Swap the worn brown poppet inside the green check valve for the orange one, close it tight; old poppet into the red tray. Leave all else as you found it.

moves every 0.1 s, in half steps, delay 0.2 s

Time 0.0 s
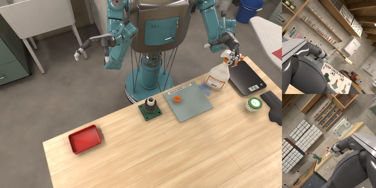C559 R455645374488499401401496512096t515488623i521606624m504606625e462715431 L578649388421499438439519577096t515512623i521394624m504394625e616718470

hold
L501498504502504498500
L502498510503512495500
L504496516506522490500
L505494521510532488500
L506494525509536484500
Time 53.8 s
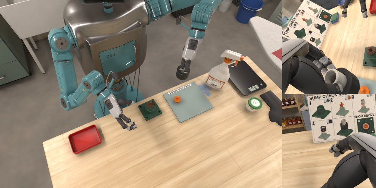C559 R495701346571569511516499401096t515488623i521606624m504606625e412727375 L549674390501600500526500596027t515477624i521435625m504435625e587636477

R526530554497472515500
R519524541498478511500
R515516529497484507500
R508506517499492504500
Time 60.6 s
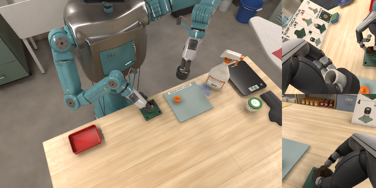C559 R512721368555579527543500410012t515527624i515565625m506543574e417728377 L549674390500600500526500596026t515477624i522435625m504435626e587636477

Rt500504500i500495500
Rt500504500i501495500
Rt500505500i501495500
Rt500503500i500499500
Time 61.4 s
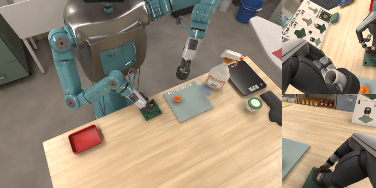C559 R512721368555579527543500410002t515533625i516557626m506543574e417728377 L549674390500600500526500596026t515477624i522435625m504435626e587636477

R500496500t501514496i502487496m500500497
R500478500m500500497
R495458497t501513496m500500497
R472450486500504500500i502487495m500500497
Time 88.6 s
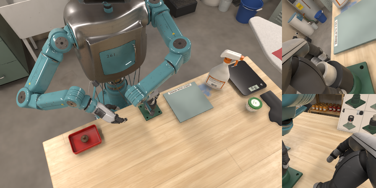C559 R479708347555575537557499418032t515514624i515579626m507544574e373703363 L514721369499600502442501419051t517488624i521422625m504423625e543661400

L502502500498482498500t500501500
L500502500498446498500t500501500i499498500m500498500e504506501
L502502500498410498500t500501500i500498500m500498500e513494503
L502502500500392498500t501503500i500496500m500496500
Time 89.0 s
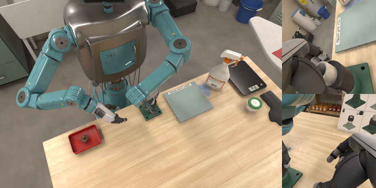C559 R479708347555575537557499418032t515514624i515579626m507544574e373703363 L513721370500600500458500409055t516491624i521420625m504422625e543661401

L502500498500388500500t500507500i500491500m500491500e548508520
L500500498500388500500t500505500i500493500
L500498500500390500500t499502500
L500498500498390500500t499498500
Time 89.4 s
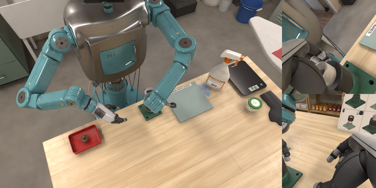C559 R479708347555575538557499418032t515514624i515579626m507544574e373704363 L513722369500600500537500407068t516497625i521413626m504414625e552662405

L500500500498390500500
L500500500500388500500e578492566
L500500498500388500500
L500498498498390500500e563472572
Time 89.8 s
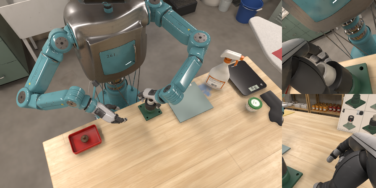C559 R479708347555575538557499418032t515514624i515579626m507544574e373704363 L513721369501600501593499465068t515495625i521412626m504412625e569663417

L500500500498394500500
L502498500498408500500e531446548
L500498500496426501500
L498498498496436501500
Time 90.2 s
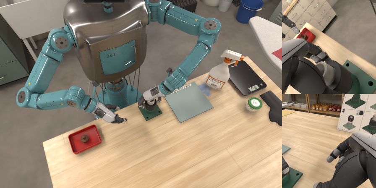C559 R479708347555575537557499418032t515514624i515579626m507544574e373703363 L513721369501600501592498540068t515495625i521412625m504412625e579655430

L498498500498452502500
L498498502500478502500e494472501
hold
hold
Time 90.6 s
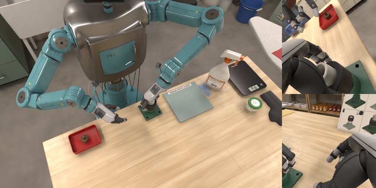C559 R479708347555575537557499418032t515514624i515579626m507544574e373703363 L513721369500600500573500568068t515495625i521412626m504412625e578646432

L500502500500500500500
hold
hold
Lt500495500i500505500m500506500
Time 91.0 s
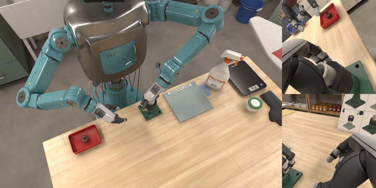C559 R479708347555575537557499418032t515514624i515579626m507544574e373703363 L513721369500600500573500568068t515495625i521412625m504412625e578645431

L500500500500502500500t500489500i500511500m500511500
Lt500489500i500512500m500512500
L502500500500504500500t500489500i500510500m500505500
L500500498500508500500t500495499i500503499m500502499
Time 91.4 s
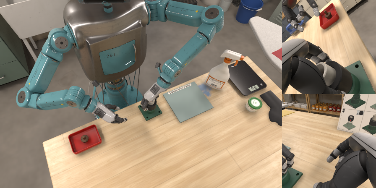C559 R479708347555575537557499418032t515514624i515579626m507544574e373703363 L513721369500600500574500568054t516489625i521420626m504420626e578645431

L500500498500518500500t500479497i499513498m500507498
L500500500500540500500t502464492i499522495m500512497e510558498
L500500500500562500500t502459489i499525494m500513496e509590494
L502500500500578500500t502458488i499527493m501515496e493592479
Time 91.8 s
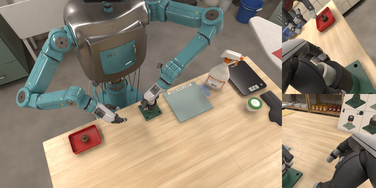C559 R479708347555575537557499418032t515514624i515579626m507544574e373703363 L513721369501600500584499555052t516488624i521422625m504422625e580651431

L500502500500592500500m501516496
L500502500500604500500
L500502500500610500500
L500502500500612500500e426508426
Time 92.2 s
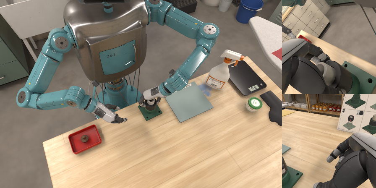C559 R479708347555575537557499418032t515514624i515579626m507544574e373704363 L513721369501600500600499492050t517487625i522422625m504422625e575666423

L500502500502612500500t501461489i499526494m500515496e418492428
L500502500502610500500t501463490i499525495e416486435
L500502500500610498500t501464491i499524495m501514497
L500502500500612498500t500465491i499523495e425482459
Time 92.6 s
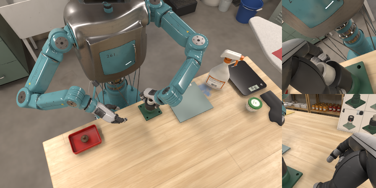C559 R479708347555575537557499418032t515514624i515579626m507544574e373704363 L514721369499600500562500422050t516487625i522422625m504422625e559666409

L500502500500612498500t500466492m501513497e431466464
L500502500500610498500i499522495
L500502500500610498500t500467492i498521495
L500502500500602498500m500512497
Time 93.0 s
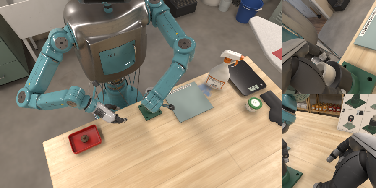C559 R479708347555575537557499418032t515514624i515579626m507544574e373703363 L514721369499600500485500401051t516488625i522422625m504422625e545661402

L498502500500562498500
L498502500500522498500
Lt500465491i499522495m501512497
hold
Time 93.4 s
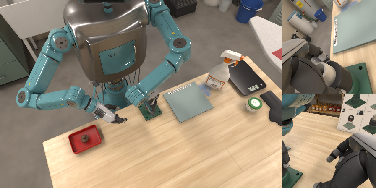C559 R479708347555575538557499418032t515514624i515579626m507544574e373703363 L514721369500600500442500419051t516488625i521422625m504422625e543660400

L500500500500500500500
hold
hold
hold
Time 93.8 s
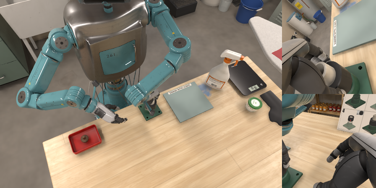C559 R479708347555575537557499418032t515514624i515579626m507544574e373703363 L514721369500600500441500419051t516488624i521422625m504422625e543660400

L498502502t500471495i499518497m500510498
L498502502500498498500t500489499i500507499m500504499
L498502502500492500500t500501500i500499500m500499500
L498502502500482500500t500501500
L498502500500446500500t500501500i500498500m500498500
L498502500500410500500t500501500i500498500m500497500e513502505
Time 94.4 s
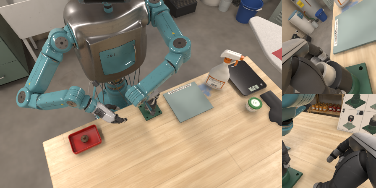C559 R479708347555575537557499418032t515514624i515579626m507544574e373703363 L514722369500600500447500415055t516491624i522421625m504421625e543660401

L500500500500394500500t500504500i500495500m500495500
L500498500500390500500t500507500i499491500m500492500e548502520
L500500500500388500500t500504500i500493500m500494500
L500500500500390500500t500501500i500497500
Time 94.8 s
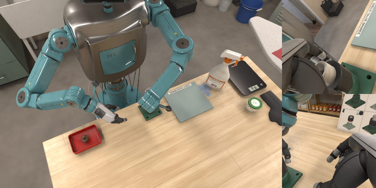C559 R479708347555575537557499418032t515514624i515579626m507544574e373704363 L513722369500600500517500402063t515494625i521416625m504416625e549662403

L498498500500390500500
L498498500500390500500e581500560
L500498498498390502500t500499500
L500500498498390502500e573484572
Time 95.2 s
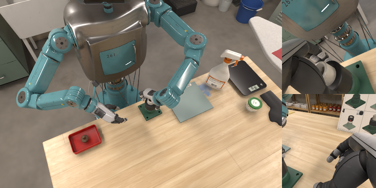C559 R479708347555575538557499418032t515514624i515579626m507544574e373703363 L513722369501600501584499446068t515495625i521412625m504412625e565663413

L500500500498390500500
L500498500498392500500e549456565
L500498500498410502500
L500498500498430500500
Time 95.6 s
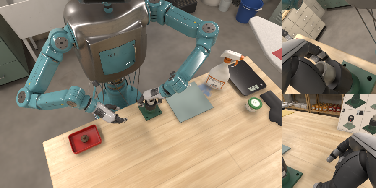C559 R479708347555575538557499418032t515514624i515579626m507544574e373703363 L513722369501600501597499525067t515495624i521412625m504412625e578657428

L500500500498438500500e497434513
L498498500498450502500
L498498500500474502500
hold
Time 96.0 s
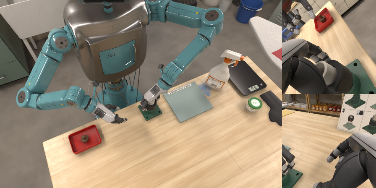C559 R479708347555575537557499418032t515514624i515579626m507544574e373703363 L513721369500600500575500566067t515495624i521412625m504412625e578645431

hold
hold
L500500502500502500500t500495500i500505500m500505500
L500500502t500490500i500510500m500511500
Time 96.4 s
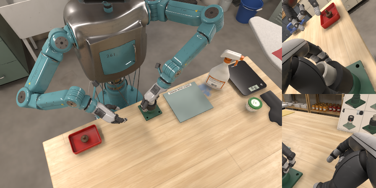C559 R479708347555575537557499418032t515514624i515579626m507544574e373703363 L513721369500600500573500569067t515495624i521412625m504412625e578644431

L500500502500502500500t500488500i500512500m500512500
L500500500500504500500t500489500i500510500m500507500
L500500500500510500500t500495499i500504499m500501499
L500500500500518500500t501479497i499513498m500506498
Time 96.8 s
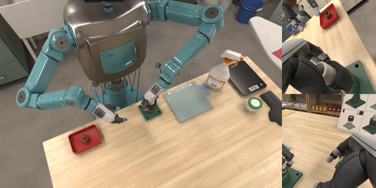C559 R479708347555575537557499418032t515514624i515579626m507544574e373703363 L513721369500600500574500567053t515489625i522420626m504421626e578645431

L500502500500538498500t502464491i499522495m501511497e510552498
L500500500500560498500t503460489i499526494m501513497e508584492
L500500502500574500500t503458488i499528493m501515496e496592480
L500502502500590502500t502459488
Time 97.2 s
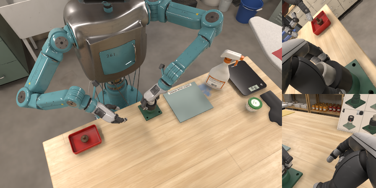C559 R479708347555575537557499418032t515514624i515579626m507544574e373704363 L513722369501600500590499544051t516487624i522421625m504421625e580655431

L500502502500604500500
L498502502500610500500m501516496
L498502502500610500500e428508428
L500502502500610500500t503461489i498526494m501515497
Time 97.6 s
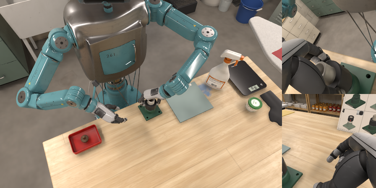C559 R479708347555575537557499418032t515514624i515579626m507544574e373703363 L513722369500600500596500473050t515487624i522421625m504421625e571667420

L500502502500610498500t503462490i498525495m501514497e418486434
L500502502500610498500t503463490i499524495m501513497
L500502500499610496500t503464491i499522495e424484455
L500504500499612496500t502466492i499521495m501512497e431470464
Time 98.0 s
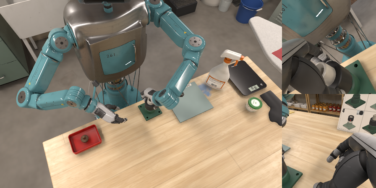C559 R479708347555575537557500418032t515514624i515579626m507544574e373704363 L514722369499600500547500412050t515487625i521422626m504422625e555665407

L500504502499612496500t502467492m501511497
L502504502500610498500t501468493i499520496
L502502500500604498500i499519496
L502502500500566498500t501466492i499520496
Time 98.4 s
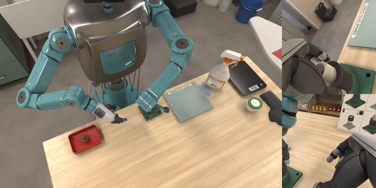C559 R479708347555575538557499418032t515514624i515579626m507544574e373704363 L514722369499600500467500406051t517488624i522422625m504423625e544661401

L500502500500524498500
Lt501465492
Lt501463491i498522495m500511497
L500502502498500498500t500472494i498517497m500509498
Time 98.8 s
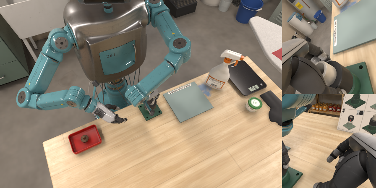C559 R479708347555575538557499418032t515514624i515579626m507544574e373704363 L514722369499600501441500419050t517488624i522422625m504423625e542660400

Lt500490499i499506499m500503499
L500502502498498498500t500501500i500499500m500499500
L500502500500492498500t500501500i501499500m501498500
L500502500500480500500t500501500i500498500m500498500
L500502500498446500500t500501500i500498500m500497500
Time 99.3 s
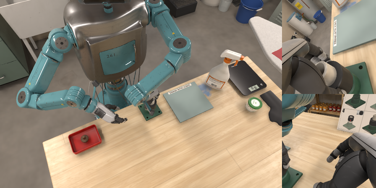C559 R479708347555575537557499418032t515514624i515579626m507544574e373704363 L514722369500600500442500418054t517490624i522421625m504422625e542660400

L502502500498410498500t500505500i500495500m500495500e518504508
L502500500500392498500t499507500i499492500m500492500
L500498500500390500500t499505500i499494500e546504521
L500500500500390500500t499501500
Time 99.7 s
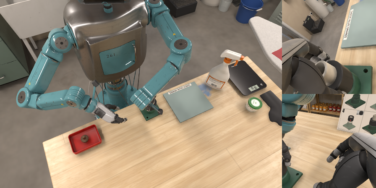C559 R479708347555575537557499418032t515514624i515579626m507544574e373703363 L514722369500600500487500401061t516493624i522417625m504418625e546662402

L500500500500390500500t499498500
L500500500498390502500
L500498500498390500500e583502561
L498498500500390500500t500499500
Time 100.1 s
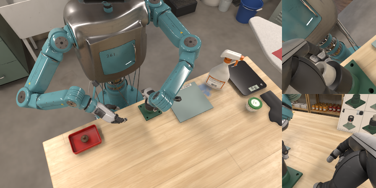C559 R479708347555575537557499418032t515514624i515579626m507544574e373703363 L513722369501600500564500423068t515496624i521413625m504412625e561664410

L498500498498390502500e573484572
L500500498498390502500
L502498500498394500500
L500498500498410500500e531452546
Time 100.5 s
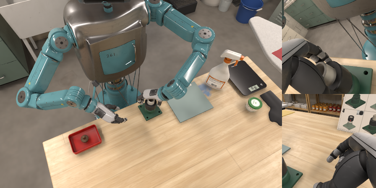C559 R479708347555575538557499418032t515514624i515579626m507544574e373703363 L513722369501600500600499495067t515495624i521413625m504412625e576661425

L498498500498428500500
L498500500498436500500
L498500500498452502500e495452507
L498498500498476502500
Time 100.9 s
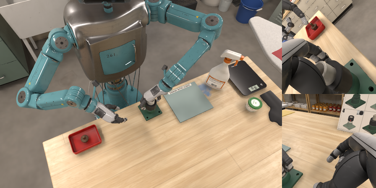C559 R479708347555575538557499418032t515514624i515579626m507544574e373704363 L513722369501600500583499556067t515495624i521413625m504412625e580650432

hold
hold
hold
L500500500500502500500t500495500i500505500m500506500
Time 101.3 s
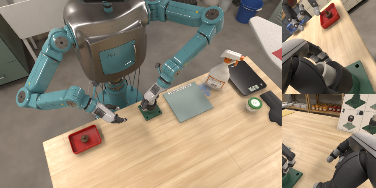C559 R479708347555575537557499418032t515514624i515579626m507544574e373703363 L513722369500600500573500569067t515495624i521413625m504412625e579647432

Lt500489500i500511500m500511500
L500500500502502500500t500488500i500512500m500512500
L500500500502504500500t500494500i500506500m500506500
L500500500500510500500t501491499i500504499m500500499
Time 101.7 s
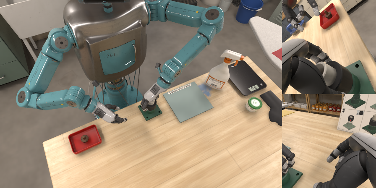C559 R479708347555575537557499418032t515514624i515579626m507544574e373703363 L513722369500600500574500568055t515490625i521419626m504419625e579647432

L500500502500518500500t501475496i499514498m500504499
L500502500500540500500t503460490i499523495m501510497e508552498
L498500500500562500500i499525494m501512497e504584491
L498500500500578500500t503459488i499528493m501515497e491590477
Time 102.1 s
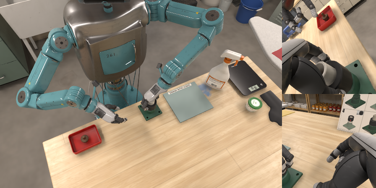C559 R479708347555575537557499418032t515514624i515579626m507544574e373703363 L513722369501600500581499559052t516487624i521420625m504420625e580653431

L498502502500592500500
L500502502500604500500
L500502502502610500500i500528493
L500502502502610500500e426506426
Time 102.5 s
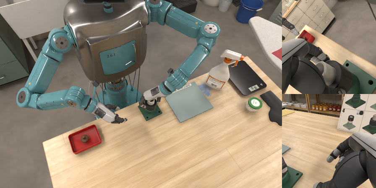C559 R479708347555575537557499418032t515514624i515579626m507544574e373704363 L513722369500600500600500502050t516486624i520421625m504421625e575667423

L500502502500610500500e421488430
L500502502500612498500t502462489i499526494m500513496
L501502504500612498500t502463490i499525495m500513497e420488446
L500502502500610498500t502464490i499524495e427480457
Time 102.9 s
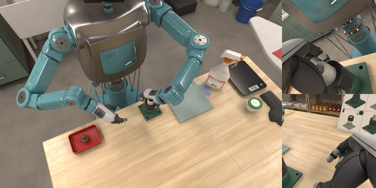C559 R479708347555575537557499418032t515514624i515579626m507544574e373703363 L513722369499600500570500428050t515487625i522421625m504422625e558667409

L502502502500610498500i499523495m501511497e435470465
L502502502499610496500t502464491i499522495
L502502502499610496500
L502502500500600498500
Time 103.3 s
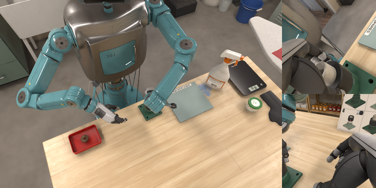C559 R479708347555575537557499418032t515514624i515579626m507544574e373703363 L514722369499600500495500400051t515488624i521422625m504422625e545662402

L502502500500562498500
hold
L502502502500504498500
hold
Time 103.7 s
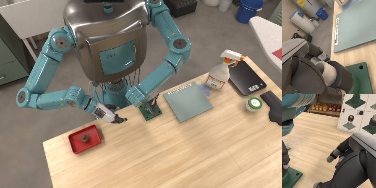C559 R479708347555575538557499418032t515514624i515579626m507544574e373703363 L514722369499600501441500419051t515488624i521422625m504422625e543661400

L500500500500500500500
hold
hold
hold
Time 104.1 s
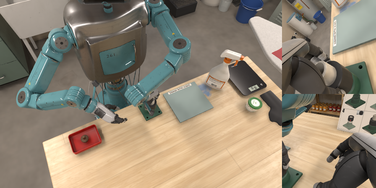C559 R479708347555575538557499418032t515514624i515579626m507544574e373703363 L514722369499600501441500419051t515488624i521422625m504422625e543661400

L500502502498498498500t501471494i499518497m500509498
L502502502498496498500t500489499i500507499m500503499
L502502502500492498500t500501500i500499500m500499500
L500502502500482498500t500501500
L500502500498446498500t500501500i500498500m500498500e504506501
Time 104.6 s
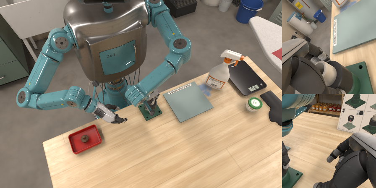C559 R479708347555575537557499418032t515514624i515579626m507544574e373703363 L514722369499600501442500418052t515489624i521422625m504422625e543661401

L502502500498410498500t500501500i500497500m500497500e515498505
L502500500500392500500t501504500i500495500m500494500
L500498500500390500500t501507499i500491500m500491500e545506519
L500500500500390500500t501504500i500494500m500494500
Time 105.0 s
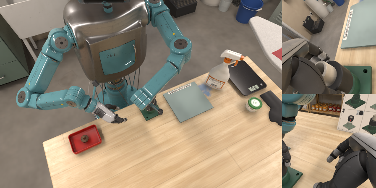C559 R479708347555575538557499418032t515514624i515579626m507544574e373704363 L514722370500600500486500401058t515492624i522419625m504420625e546662402

L498500500500390500500t500501500
L498500500500388500500t500498500
L500498500500388500500e583502561
L500498500500390502500
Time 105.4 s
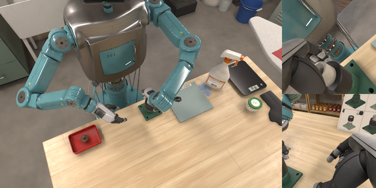C559 R479708347555575537557499418032t515514624i515579626m507544574e373703363 L513722369501600500563500423069t515496624i522412625m504413625e561664410

L500498498498390500500e573486572
L500500498498388500500
L500498498498392500500e549458563
L500498500498410502500
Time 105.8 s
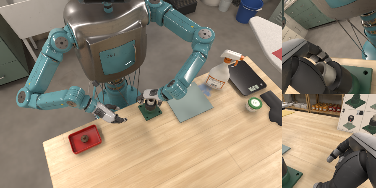C559 R479708347555575538557499418032t515514624i515579626m507544574e373703363 L513722369501600501600499494067t515494624i522412625m504413625e576661425

L500498500498428502500e515446529
L500500500498436500500
L498498500498452500500
L496498501498476502500
